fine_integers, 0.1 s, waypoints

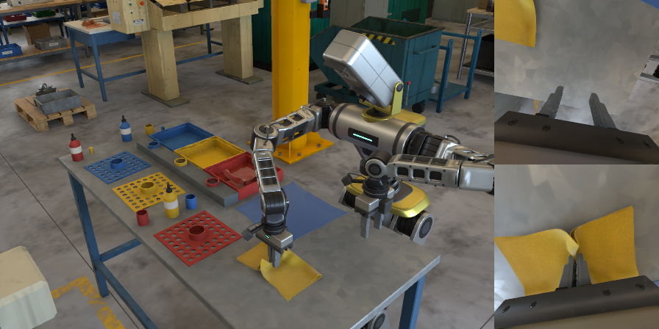R 517 15 15, 0 0 -100, 0 -100 0, 4. L 313 199 133, 0 0 -100, -100 1 0, 50. Base. Camera 1218 782 904, -55 -69 -47, -77 64 -4
51695,1525,1508,-31407,46,66,374,31330,19889,13268,22107,-22266,9,4960,0,0,0

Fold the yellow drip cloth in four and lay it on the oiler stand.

51695,1527,2106,-31398,131,132,572,31332,19886,13289,22192,-22339,160,4960,-1,1,0
